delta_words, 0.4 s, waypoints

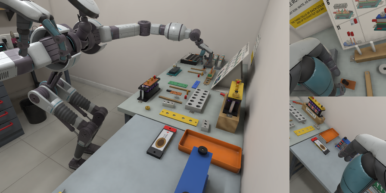R -300 136 498, 1 100 0, 98 -1 -19, 119, tips 21 -14 152, 30 130 154, 6 130 155. L 536 440 1414, 0 100 0, -100 0 9, 9, tips 22 -37 154, 23 -80 155, 8 -54 92. Base. Camera 1296, 1 49 87, 100 -2 0

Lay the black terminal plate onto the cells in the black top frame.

R right 0t500500500 L right 3 down 25 near 2 close 1t500500500i500500500m500500500 B500500500
